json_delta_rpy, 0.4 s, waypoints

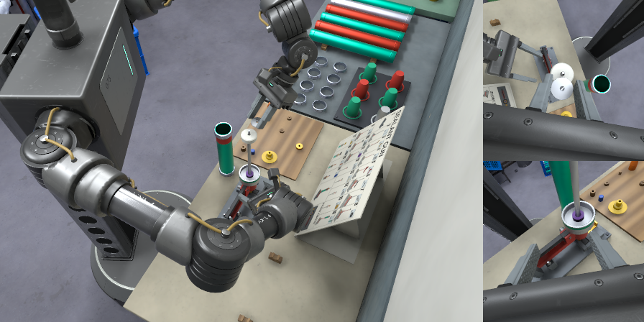R 465 -121 155, -46 65 -60, 82 57 0, 76. L 468 -22 351, -47 -33 -82, -57 82 0, 33. Base. Camera 472 -694 1109, -4 58 -82, 100 4 -2

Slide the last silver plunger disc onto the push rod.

{"right": {"position": {"x": 0.2, "y": 0.0, "z": 0.4}}, "left": {"position": {"x": -5.8, "y": -4.3, "z": -0.8}, "rotation": {"roll": 0.0, "pitch": 0.1, "yaw": 0.1}, "grip": 0.25}}
